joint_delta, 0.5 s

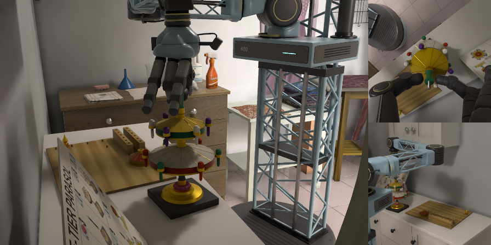R joints 29 88 96 101 -86 95 39, 694 220 1072, 0 0 -100, 83 55 0, 25, tips 0 -26 158, 30 124 157, 0 23 160, -30 125 157. Torso joints 641. Base. Camera 1204 898 1283, -58 -76 -30, -79 61 -2

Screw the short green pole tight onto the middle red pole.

R500505508504493508037500t500500500i500500500m500500500r500499500 T497 B500500500
